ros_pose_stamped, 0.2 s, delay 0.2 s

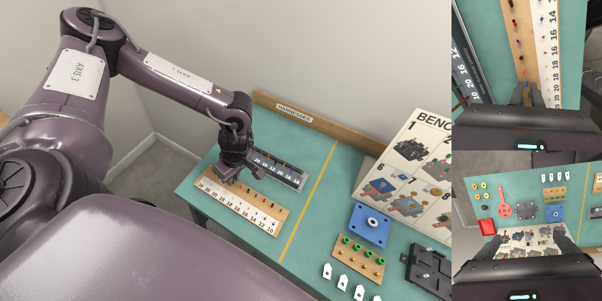R 482 -353 322, 0 0 -100, 0 100 0, 110. L 391 209 30, 0 0 -100, -97 25 0, 17. Base. Head 35 54. Camera 115 41 642, 47 33 -81, 57 -82 0
right_pose: {position: {x: 0.4821, y: -0.3527, z: 0.3220}, orientation: {x: 0.000, y: -1.000, z: -0.001, w: 0.001}}
right_gripper: {position: 0.1100}
left_pose: {position: {x: 0.3909, y: 0.2092, z: 0.0301}, orientation: {x: 0.613, y: -0.790, z: 0.000, w: 0.002}}
left_gripper: {position: 0.0167}
base: {forward: 0.0000, left: 0.0000, turn_left: 0.000}
head: {pan: 0.610, tilt: 0.949}

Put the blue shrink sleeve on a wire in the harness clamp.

right_pose: {position: {x: 0.4822, y: -0.3527, z: 0.3219}, orientation: {x: 0.000, y: -1.000, z: 0.000, w: 0.001}}
left_pose: {position: {x: 0.3894, y: 0.2087, z: 0.0309}, orientation: {x: 0.613, y: -0.790, z: 0.000, w: 0.002}}
left_gripper: {position: 0.0000}
base: {forward: 0.0001, left: 0.0000, turn_left: 0.000}
head: {pan: 0.608, tilt: 0.949}
